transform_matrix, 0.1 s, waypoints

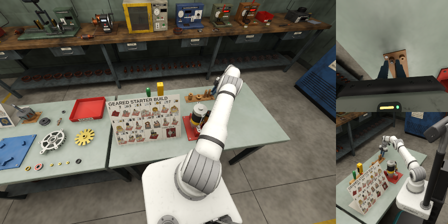R 636 -433 41, 9 29 -95, -96 28 0, 20. Base. Head -15 53. Camera -5 131 782, 58 -16 -80, -26 -97 0
matrix: -0.263 -0.961 0.085 0.636 -0.915 0.276 0.294 -0.433 -0.307 -0.001 -0.952 0.041; gripper: 0.020
base: 0.000 0.000 0.000
head: -0.261 0.926

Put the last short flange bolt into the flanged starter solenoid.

matrix: -0.255 -0.963 0.084 0.637 -0.917 0.268 0.295 -0.433 -0.306 -0.002 -0.952 0.032
head: -0.259 0.925
